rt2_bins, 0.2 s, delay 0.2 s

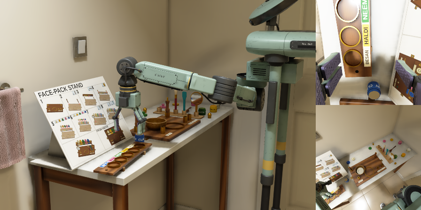R 575 473 894, 1 -1 -100, 100 7 0, 94. Base. Camera -208 1742 1324, 45 -87 -22, -89 -46 0

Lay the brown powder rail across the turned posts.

0 117 152 123 128 129 131 56 128 128 128
